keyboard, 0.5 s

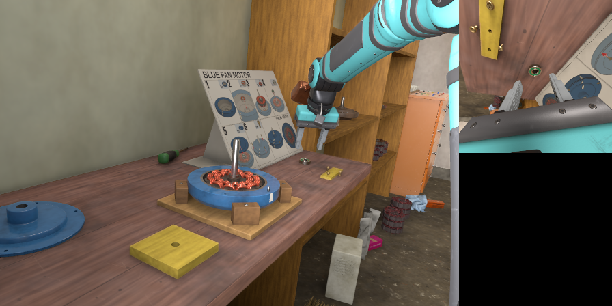R 254 234 1038, -2 93 37, -100 0 -5, 55. Camera 297, 2 26 97, 100 -7 0

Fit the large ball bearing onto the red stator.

> f18 w7
